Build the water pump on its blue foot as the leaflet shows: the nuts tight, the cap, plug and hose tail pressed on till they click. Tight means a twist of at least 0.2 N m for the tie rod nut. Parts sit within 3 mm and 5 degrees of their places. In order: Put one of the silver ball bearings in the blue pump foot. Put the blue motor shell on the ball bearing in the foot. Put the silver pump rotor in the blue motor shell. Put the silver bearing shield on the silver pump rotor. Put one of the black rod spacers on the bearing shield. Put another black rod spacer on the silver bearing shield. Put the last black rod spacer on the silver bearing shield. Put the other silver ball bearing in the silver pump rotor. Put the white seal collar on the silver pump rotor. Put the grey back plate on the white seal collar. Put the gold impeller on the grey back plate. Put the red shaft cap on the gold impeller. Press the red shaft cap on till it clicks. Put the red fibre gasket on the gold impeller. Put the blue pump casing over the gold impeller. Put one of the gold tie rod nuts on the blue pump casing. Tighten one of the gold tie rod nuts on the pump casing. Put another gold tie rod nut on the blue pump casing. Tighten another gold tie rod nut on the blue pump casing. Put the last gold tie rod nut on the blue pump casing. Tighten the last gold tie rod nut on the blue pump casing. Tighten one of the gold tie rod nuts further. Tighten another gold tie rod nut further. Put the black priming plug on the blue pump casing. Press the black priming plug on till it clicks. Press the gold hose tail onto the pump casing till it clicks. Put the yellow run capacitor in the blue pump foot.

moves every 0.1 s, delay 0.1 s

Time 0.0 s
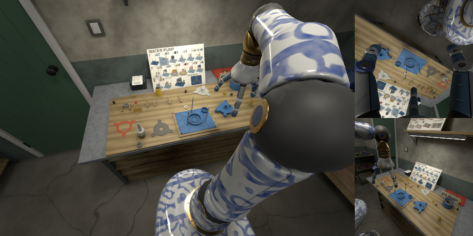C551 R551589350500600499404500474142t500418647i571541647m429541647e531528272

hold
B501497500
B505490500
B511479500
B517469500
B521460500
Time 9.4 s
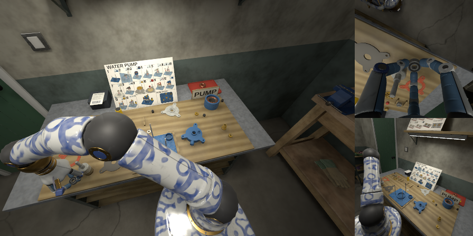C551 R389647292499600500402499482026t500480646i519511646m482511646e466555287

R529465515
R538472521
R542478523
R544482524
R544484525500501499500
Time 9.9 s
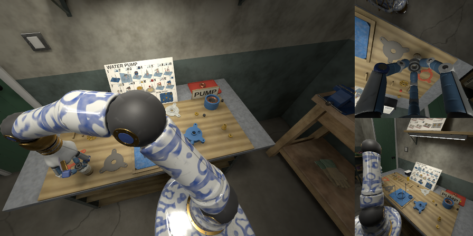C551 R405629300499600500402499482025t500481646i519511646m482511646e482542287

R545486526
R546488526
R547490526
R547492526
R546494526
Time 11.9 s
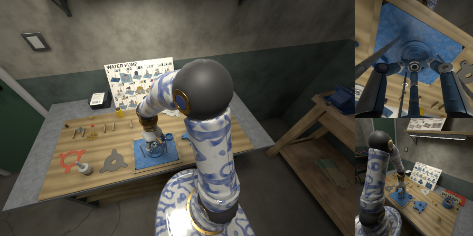C551 R468655336499600500401499483025t500481646i519511646m482511646e507534294

hold
hold
R501509498502500502500
R502518497503500505500
R501516499
R500510500
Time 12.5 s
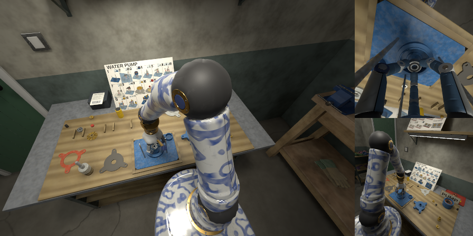C551 R468659335496600502402496483025t500481646i519511646m482511646e507534295

R500507500
R500505500
R500503500
hold
hold
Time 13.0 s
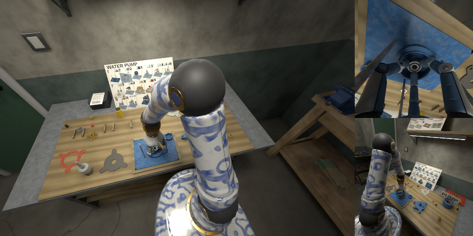C551 R468663335495600503402495483025t500481646i519511646m482511646e505535298

Rt500508497i490493495m510495495
Rt500499500i499500500m501500500
Ri501500500m499500500
Rt500499500i501501500m499501500
Rt500498500i502501500m499501500
Rt500498500i502501500m498501500
Rt500497500i503502500m497501500
Ri504502500m498501499
Rm500500499
Rt500499500i505503501
R500495500499500499500m500500501e498499495
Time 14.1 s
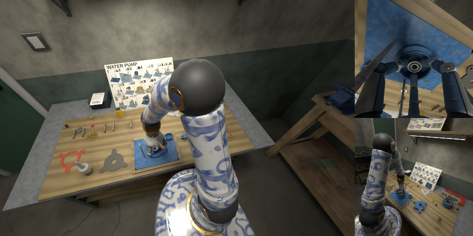C551 R468663335495600502402495483032t500477646i521512645m478513645e505535298

R499485501498500496500
R498483501499500495500t500498500i501501501
R499491501t500498500i498499500
R499498501500500499500m499500500
Rt500499500
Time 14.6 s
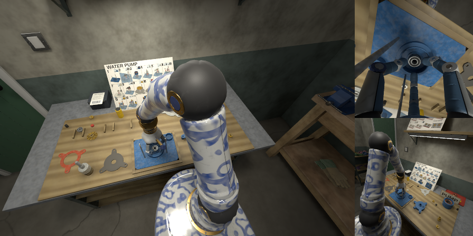C551 R468657336500600501402500483037t500475646i524515647m478513646e505534295

hold
Rt500504500i496497500m504498500
hold
Rt500504500m504498500
Rt500504500i496497500m504498500
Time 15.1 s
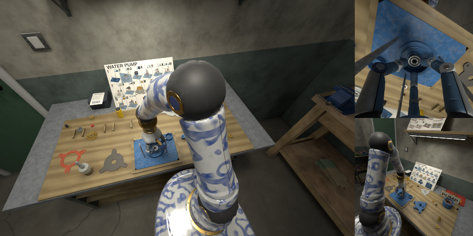C551 R467658336500600501402500483029t500477646i520512646m480512646e505534295

Rt500504500i496498500m504498500
Rt500504500i496498500m504498500
Rt500504500i496498500m504497500
Rt500504500i496497500m504497500
Rt500504500i496497500m504497500
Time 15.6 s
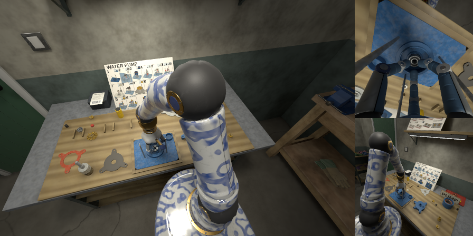C551 R467658336500600501402500483018t500483646i515509647m486508647e505534295

Rt500504500i496497500m504498500
Rt500504500i496498500m504498500
Rt500504500i495498500m504498500
Rt500504500i495498500m505497500
Rt500504500i495497500m505497500
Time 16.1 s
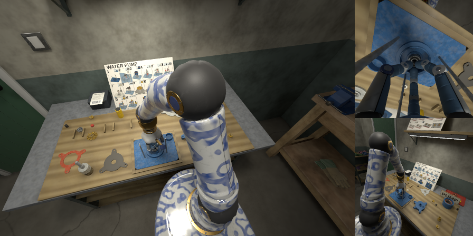C551 R467658336500600501402500483005t500489646i509505647m491505647e505534295

Rt500504500i495497500m505497500
Rt500505500
R500502500t500503498i495497497m505497497
R500506500t500505498i493496496m508496496
R500509500i492495496
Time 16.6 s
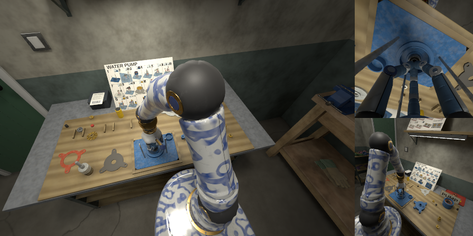C551 R467658336500600501402500483000t500492647i506504648m494504648e504535295

R500508500t500505498
R501507499i493496496
R501509499t500507497i490495495m509495495
R500511500t500512494i484492490m515491490
R500512500t500515492i481489487m519489487
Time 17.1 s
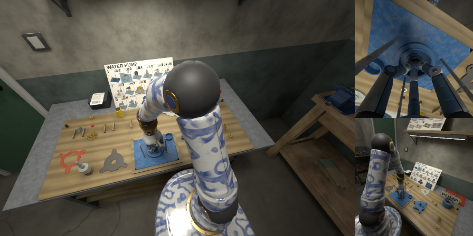C551 R467661336500600501402500483000t500493647i506503648m494503647e503536297

R500513500
hold
R500509499
R500504499
R500497499
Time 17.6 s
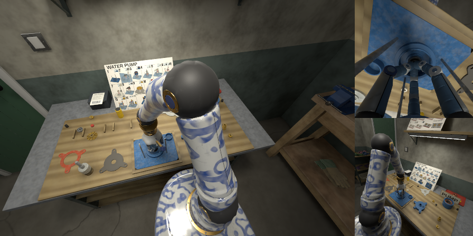C551 R467661336500600501401500483000t500494646i506503648m495503647e503536297

R500490499
R500488500t500514492
R500493500
hold
hold
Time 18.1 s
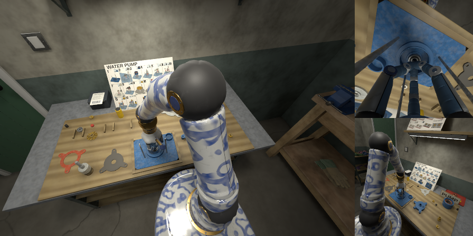C551 R467657336500600501402500483000t500493647i506503648m495503647e505534295

hold
R501484500t500508495i487493490m513492491
R501468500t500482503i511507501m488507502
R500455499t500455503i541524502m458523502
R500448500t500444500i550529500m449529500
R502445502
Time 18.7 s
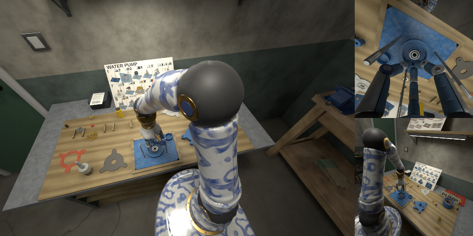C551 R467646336500600501402500483023t500477650i516509649m484509649e510531288

R506446505i521513496m479513496
R517457516
R529471528499499499500
R537484536
R540494539
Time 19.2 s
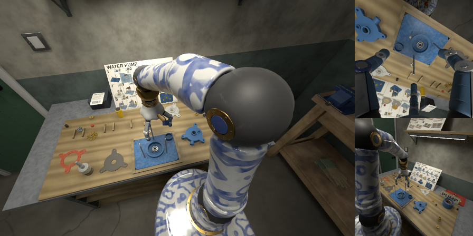C551 R474621342500600501402500482113t500435647i556533647m444532647e518528280

R541500540
R541504540
R540507539
R539508538501499499500
R540510538
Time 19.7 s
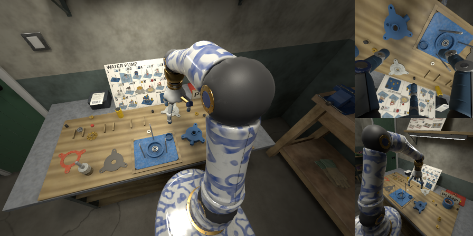C551 R496621364500600499402500482114t500435647i556533647m444533647e518531290

R540512538
R539513538
R539514538
R539515538501499500500
R539516538
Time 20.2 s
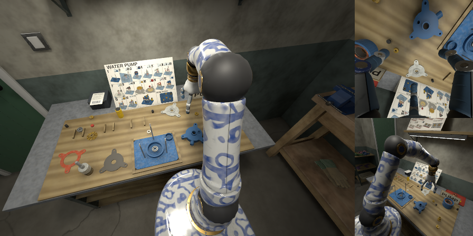C551 R517627384500600499402500481114t500435647i556533647m444533647e520537308

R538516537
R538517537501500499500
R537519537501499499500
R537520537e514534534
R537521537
